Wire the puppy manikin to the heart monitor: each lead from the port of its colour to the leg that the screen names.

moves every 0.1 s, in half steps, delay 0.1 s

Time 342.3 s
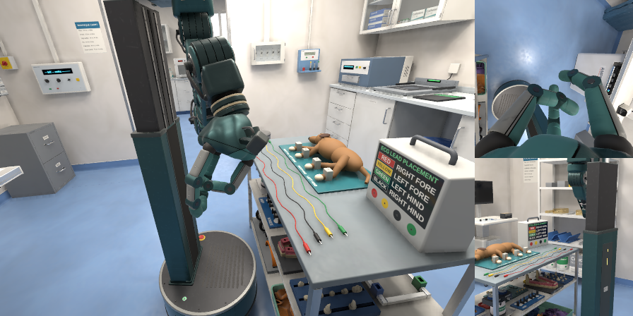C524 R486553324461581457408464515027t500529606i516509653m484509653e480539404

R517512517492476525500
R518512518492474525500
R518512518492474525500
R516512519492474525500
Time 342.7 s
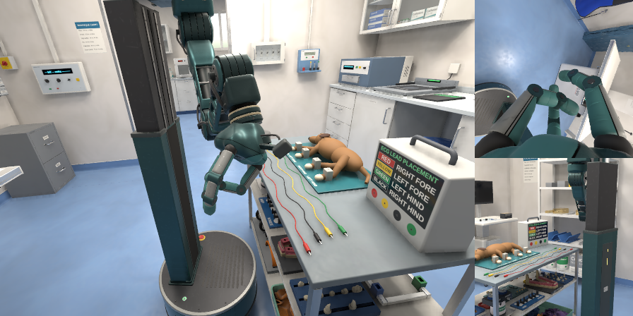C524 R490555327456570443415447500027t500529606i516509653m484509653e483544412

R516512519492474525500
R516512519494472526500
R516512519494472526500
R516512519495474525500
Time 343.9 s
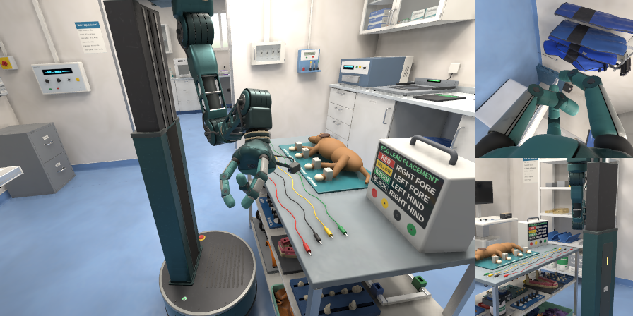C524 R500562338474538412468410470027t500529606i516509653m484509653e481556435

R513512516498472524500
R513510516498472524500
R514510517498472524500
R513508516498472524500
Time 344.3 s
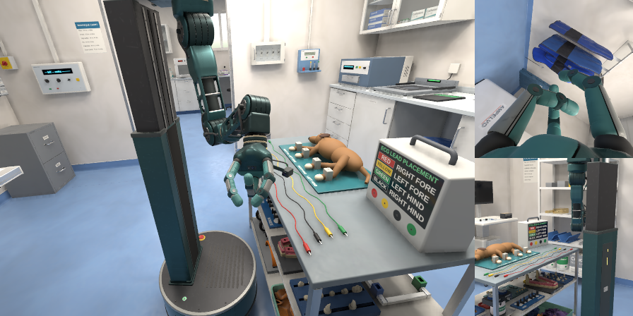C524 R504565342487533407493406468027t500529606i516509653m484509653e479558441

R513508516498472524500
R513510516498472524500
R513510516499472523500
R514508515499472523500
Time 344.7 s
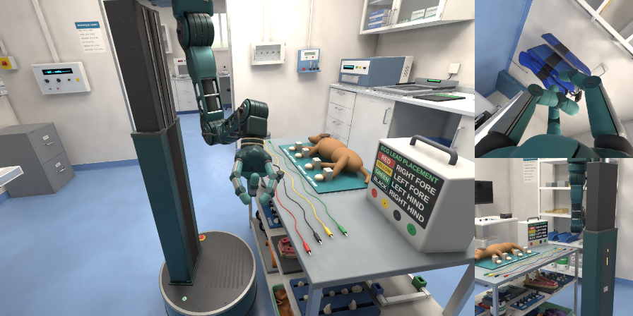C524 R507567345501530405518406470027t500529606i516509653m484509653e476560446

R512506513498472524500
R511508515498472524500
R511510515499472523500
R514508515499472523500
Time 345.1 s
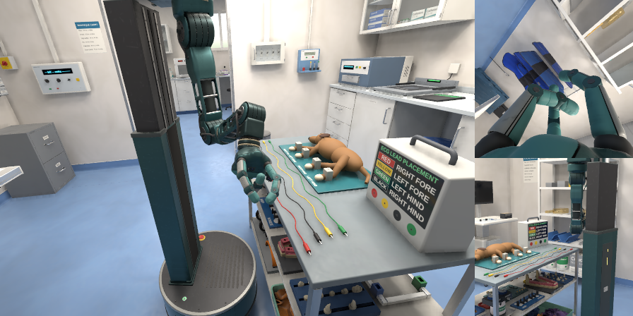C524 R510568348517531406540411478027t500529606i516509653m484509653e474560450

R514508515499472526500
R514506512499472526500
R514506512499472523500
R512508513499472523500
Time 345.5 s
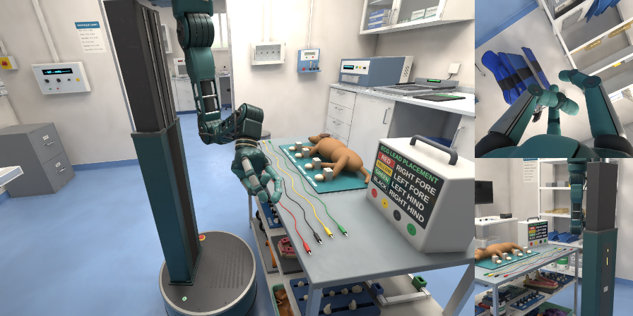C524 R514570351530535411560421489027t500529606i516509653m484509653e473561452

R512508513499472526500
R515506513499472526500
R515506513498472524500
R515506513498472524500
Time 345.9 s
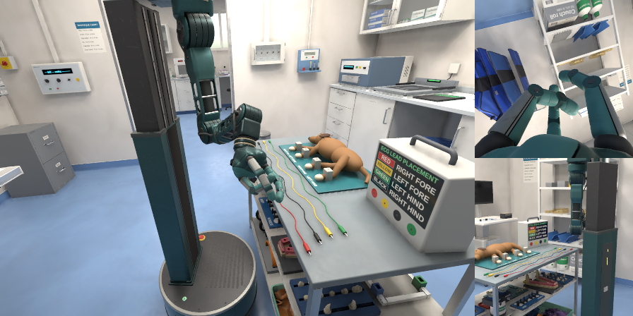C524 R517572355542541419575434505027t500529606i516509653m484509653e472561453

R515506513498472524500
R515506513498472524500
R514506512498472524500
R514506512498474527500
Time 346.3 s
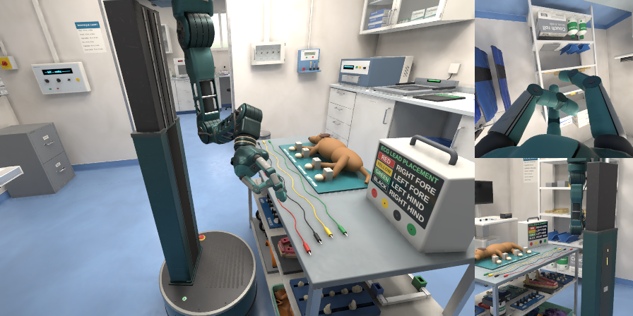C524 R521574358550549428583449523027t500529606i516509653m484509653e472561454

R516504511496474526500
R516506511498474524500
R516506511496474526500
R516504511496474526500
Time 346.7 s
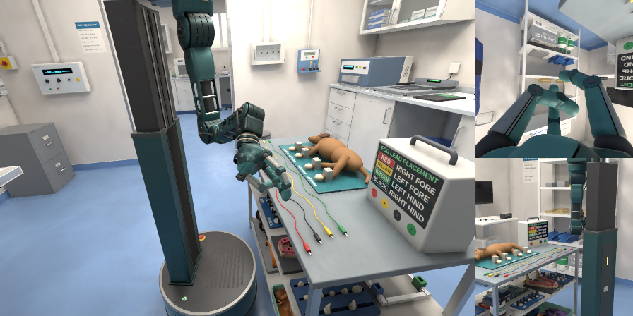C524 R524575361553558437585467541027t500529606i516509653m484509653e472561453

R516504511496474526500
R515506510496476526500
R510504506497484516500
hold
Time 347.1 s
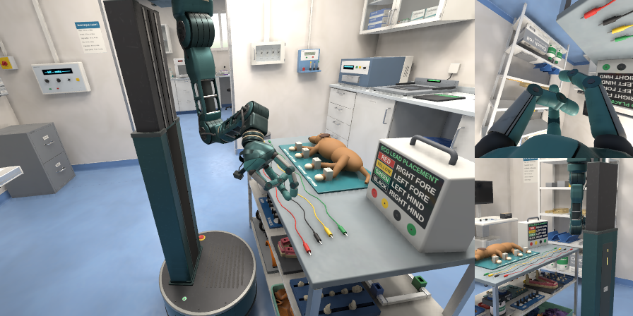C524 R528576363551566445581484557027t500529606i516509653m484509653e474561452

hold
R499500502
hold
hold
R507502504498490511500
